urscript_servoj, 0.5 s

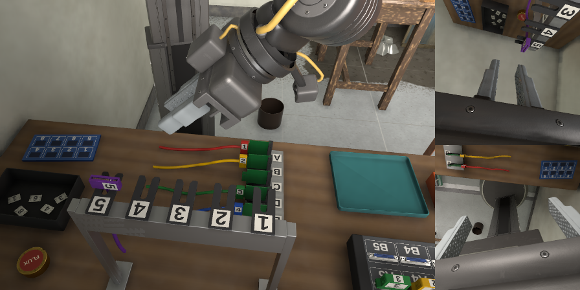R joints 136 21 -78 136 -72 48 -142, 299 -111 506, 0 0 -100, 0 -100 0, 110. L joints 94 6 -80 62 -71 33 47, 581 -79 388, -24 -67 -71, 95 -33 -1, 24. Torso joints 840. Camera 881 -91 660, -65 14 -74, 21 98 0
servoj([2.3698, 0.3632, -1.3564, 2.3716, -1.2617, 0.8448, -2.4777]) # right
rq_move(0) # right
servoj([1.6479, 0.0972, -1.3909, 1.0833, -1.2310, 0.5735, 0.8225]) # left
rq_move(199) # left
set_torso([0.840])

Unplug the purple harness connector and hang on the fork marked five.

halt
